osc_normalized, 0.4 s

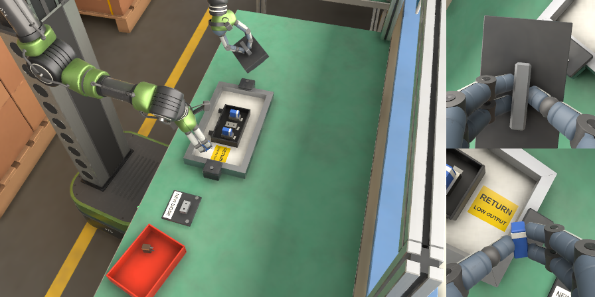R 556 -135 110, 44 7 -89, 64 -72 26, 8, tips 0 -13 144, 12 12 146, -12 12 146. L 506 270 149, 64 8 -76, -54 -67 -52, 8, tips 0 13 145, 12 -12 146, -12 -12 146. Camera 987 -782 1114, -30 52 -80, 90 44 -5

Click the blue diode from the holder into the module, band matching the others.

[0.018, 0.356, -0.022, 0.030, 0.269, -0.367, 1.00, 0.000, 0.000, 0.000, 0.000, 0.000, 0.000, 0.000, 0.000, 0.000, 0.000, 0.000, 0.000, 0.000, 0.000, 0.000, 1.00, 0.000, 0.000, 0.000, 0.000, 0.000, 0.000, 0.000, 0.000, 0.000]
